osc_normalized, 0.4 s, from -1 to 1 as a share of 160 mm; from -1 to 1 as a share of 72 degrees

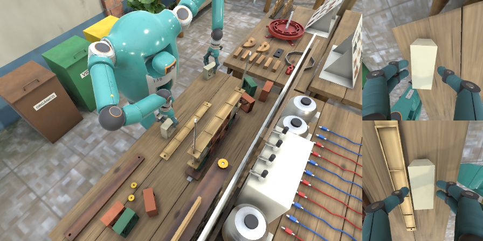R 256 -87 99, -4 8 -100, -98 -22 3, 56, tips 0 -37 145, 12 36 147, -12 36 147. L 83 453 99, -4 -9 -100, 100 -8 -3, 58, tips 0 39 146, 12 -36 147, -12 -37 147. Base. Camera 839 -498 1049, -46 40 -80, 68 73 -3

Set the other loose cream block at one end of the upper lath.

[0.000, 0.000, 0.000, 0.000, 0.000, 0.000, 0.12, 0.000, 0.000, 0.000, 0.000, 0.000, 0.000, 0.000, 0.000, 0.000, 0.000, 0.000, -0.007, 0.000, 0.000, 0.000, 0.45, 0.000, -0.106, -0.003, 0.000, 0.046, -0.003, 0.000, 0.041, -0.003, 0.000, 0.000, 0.000]
